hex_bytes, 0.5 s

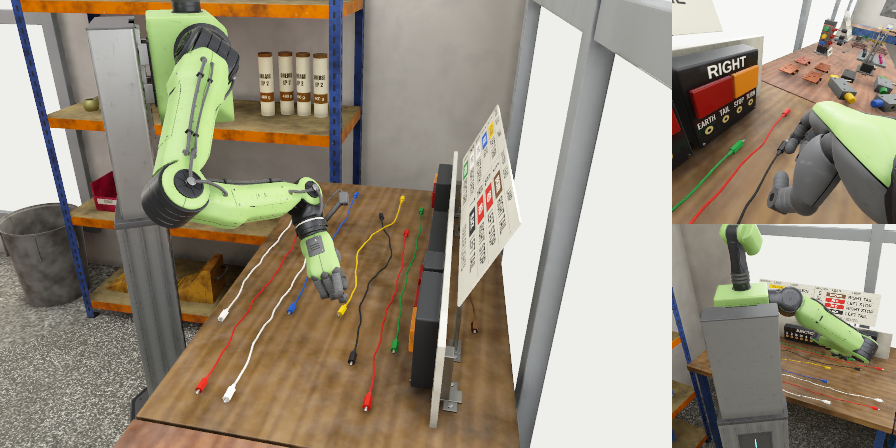R 19 610 922, 40 92 -3, 0 -3 -100, 14, tips 17 26 107, 18 67 108, 6 43 74, -10 40 66. Base. Camera 697, 0 44 90, 100 0 0

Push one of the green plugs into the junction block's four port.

8047F9804800800800DA880080080080080080080080080080080080085B80FBFF
